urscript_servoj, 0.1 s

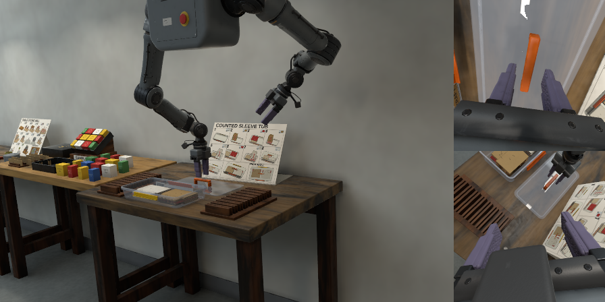R joints 55 15 -76 75 -70 8 -12, 389 71 1141, -39 56 -74, 53 79 32, 94. L joints -10 17 9 70 -35 -58 -59, 304 397 866, 0 0 -100, 99 12 0, 40. Torso joints 747. Base. Camera -1108 -1337 1398, 66 73 -19, 73 -68 -6
servoj([0.9618, 0.2618, -1.3340, 1.3015, -1.2293, 0.1370, -0.2155]) # right
rq_move(0) # right
servoj([-0.1727, 0.2916, 0.1635, 1.2225, -0.6142, -1.0071, -1.0355]) # left
rq_move(145) # left
set_torso([0.747])
set_base([0.000, 0.000, 0.0000])

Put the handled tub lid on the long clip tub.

servoj([-0.1590, 0.2980, 0.1363, 1.1761, -0.5817, -0.9714, -1.0501]) # left
